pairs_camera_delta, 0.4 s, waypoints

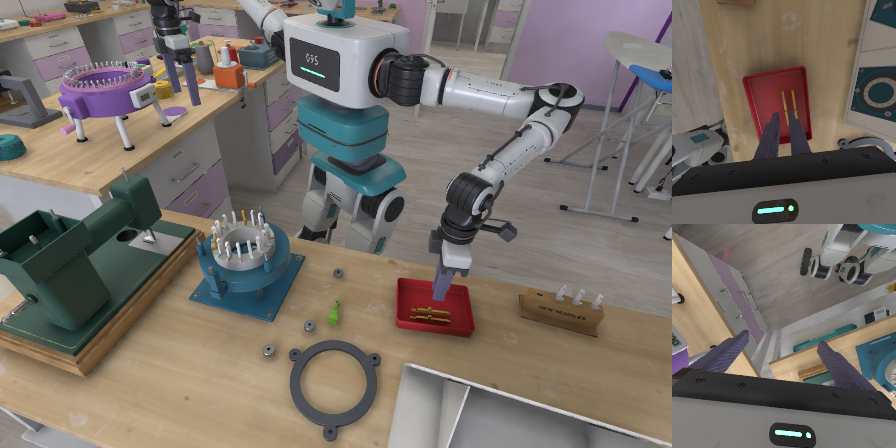R -453 -391 1057, -1 77 64, 66 49 -57, 128. L 227 147 772, -1 77 64, -17 63 -76, 16. Base. Camera 685, 2 -77 -64

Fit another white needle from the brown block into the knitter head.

R: position x=+0 y=+0 z=+0 | L: position x=+154 y=-37 z=-31 rotation rx=-0.1 ry=+4.1 rz=+3.4 | base forward=+0 left=+0 turn_left=+0.0
